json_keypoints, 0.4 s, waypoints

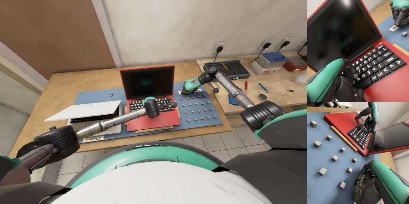R 488 -296 863, 13 0 -99, -1 100 0, 4, tips 18 32 107, 18 59 108, 6 43 71, -10 40 63, -21 39 57. L 378 -40 889, -2 -2 -100, -100 -5 2, 27, tips 16 -17 107, 16 -76 107, 6 -44 73, -10 -40 63, -21 -39 57. Base. Head -7 58. Camera 71 -8 1465, 53 -6 -85, -11 -99 0
{"right": {"points": [473.1, -296.1, 981.8, 488.5, -308.4, 862.8, 488.1, -283.9, 862.7], "thumb": [18.0, 31.9, 106.5], "index": [18.5, 59.3, 108.2], "middle": [6.4, 43.4, 71.2], "ring": [-9.6, 39.9, 63.3], "little": [-20.7, 39.4, 56.9]}, "left": {"points": [380.4, -37.8, 1009.2, 354.2, -41.5, 889.8, 401.5, -39.2, 888.8], "thumb": [16.3, -17.2, 107.2], "index": [16.3, -75.7, 107.5], "middle": [6.0, -43.5, 72.9], "ring": [-9.6, -40.5, 63.0], "little": [-21.3, -39.4, 56.8]}, "base": [0.0, 0.0, 0.000], "head": [-0.114, 1.004]}

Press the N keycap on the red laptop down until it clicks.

{"right": {"points": [472.9, -295.6, 981.3, 488.2, -305.7, 862.3, 487.9, -285.7, 862.3], "thumb": [18.0, 34.9, 104.5], "index": [19.2, 54.5, 105.9], "middle": [6.4, 43.4, 66.2], "ring": [-9.5, 39.9, 58.5], "little": [-20.7, 39.4, 53.7]}, "left": {"points": [367.6, -29.5, 1010.4, 331.7, -43.5, 894.3, 378.9, -41.5, 889.2], "thumb": [16.3, -17.2, 107.0], "index": [16.0, -75.9, 107.7], "middle": [6.0, -43.5, 73.6], "ring": [-9.6, -40.1, 65.4], "little": [-21.2, -39.3, 58.3]}, "base": [0.2, 0.1, 0.000], "head": [-0.113, 1.003]}
